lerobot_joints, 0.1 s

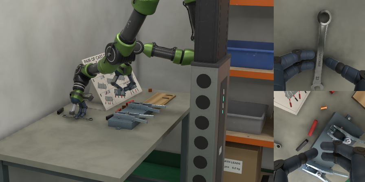R joints -19 -22 124 13 -64 159, 358 -101 929, 0 -1 -100, -79 -62 0, 4, tips 0 -11 129, 12 10 131, -12 10 131. L joints -28 30 41 -35 -93 -55, 545 44 800, 0 2 -100, -1 100 2, 18, tips 0 18 129, 12 -17 131, -12 -16 131. Torso joints 739. Base. Camera -557 1832 1549, 38 -88 -28, -92 -40 0
{"right_j1.pos": -19.5, "right_j2.pos": -22.4, "right_j3.pos": 124.2, "right_j4.pos": 13.0, "right_j5.pos": -64.0, "right_j6.pos": 159.5, "right_grip.pos": 3, "right_thumb_x.pos": 0.0, "right_thumb_y.pos": -11.1, "right_thumb_z.pos": 129.2, "right_index_x.pos": 11.5, "right_index_y.pos": 10.3, "right_index_z.pos": 131.1, "right_middle_x.pos": -11.5, "right_middle_y.pos": 9.9, "right_middle_z.pos": 130.7, "left_j1.pos": -28.3, "left_j2.pos": 29.6, "left_j3.pos": 40.8, "left_j4.pos": -35.0, "left_j5.pos": -92.5, "left_j6.pos": -55.3, "left_grip.pos": 14, "left_thumb_x.pos": 0.0, "left_thumb_y.pos": 18.1, "left_thumb_z.pos": 129.2, "left_index_x.pos": 11.5, "left_index_y.pos": -17.0, "left_index_z.pos": 130.8, "left_middle_x.pos": -11.5, "left_middle_y.pos": -16.4, "left_middle_z.pos": 130.7, "t1.pos": 738.9, "forward.pos": 0.0, "left.pos": 0.0, "turn_left.pos": 0.0}

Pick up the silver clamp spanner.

{"right_j1.pos": -19.4, "right_j2.pos": -22.4, "right_j3.pos": 124.2, "right_j4.pos": 13.0, "right_j5.pos": -64.0, "right_j6.pos": 159.4, "right_grip.pos": 4, "right_thumb_x.pos": 0.0, "right_thumb_y.pos": -10.8, "right_thumb_z.pos": 129.4, "right_index_x.pos": 11.5, "right_index_y.pos": 10.0, "right_index_z.pos": 130.9, "right_middle_x.pos": -11.5, "right_middle_y.pos": 9.4, "right_middle_z.pos": 130.9, "left_j1.pos": -28.3, "left_j2.pos": 29.6, "left_j3.pos": 40.5, "left_j4.pos": -34.9, "left_j5.pos": -92.3, "left_j6.pos": -55.3, "left_grip.pos": 8, "left_thumb_x.pos": 0.0, "left_thumb_y.pos": 14.1, "left_thumb_z.pos": 129.2, "left_index_x.pos": 11.5, "left_index_y.pos": -12.5, "left_index_z.pos": 130.8, "left_middle_x.pos": -11.5, "left_middle_y.pos": -11.9, "left_middle_z.pos": 130.7, "t1.pos": 738.7, "forward.pos": 0.0, "left.pos": 0.0, "turn_left.pos": 0.0}
